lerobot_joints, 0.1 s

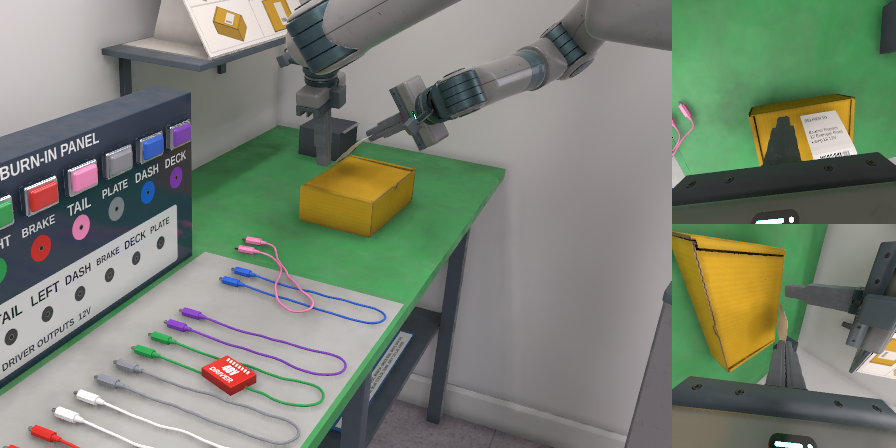R joints 37 29 -86 112 -19 -96 -7, 582 -157 169, 81 -25 -53, 57 9 82, 0. L joints 57 3 -78 61 61 -73 66, 648 -76 118, 2 -18 -98, 18 -97 18, 0. Torso joints 930. Base. Camera -193 1144 629, 50 -77 -40, -82 -57 7
{"right_j1.pos": 36.7, "right_j2.pos": 29.2, "right_j3.pos": -85.8, "right_j4.pos": 111.8, "right_j5.pos": -18.6, "right_j6.pos": -96.3, "right_j7.pos": -6.7, "right_grip.pos": 0, "left_j1.pos": 57.1, "left_j2.pos": 3.4, "left_j3.pos": -78.0, "left_j4.pos": 61.4, "left_j5.pos": 61.3, "left_j6.pos": -73.1, "left_j7.pos": 66.2, "left_grip.pos": 0, "t1.pos": 930.4, "forward.pos": 0.0, "left.pos": 0.0, "turn_left.pos": 0.0}

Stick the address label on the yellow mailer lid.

{"right_j1.pos": 35.2, "right_j2.pos": 29.0, "right_j3.pos": -86.4, "right_j4.pos": 109.1, "right_j5.pos": -20.1, "right_j6.pos": -94.2, "right_j7.pos": -5.1, "right_grip.pos": 0, "left_j1.pos": 57.6, "left_j2.pos": 3.1, "left_j3.pos": -78.2, "left_j4.pos": 61.8, "left_j5.pos": 61.4, "left_j6.pos": -73.9, "left_j7.pos": 66.9, "left_grip.pos": 22, "t1.pos": 930.3, "forward.pos": 0.0, "left.pos": 0.0, "turn_left.pos": 0.0}
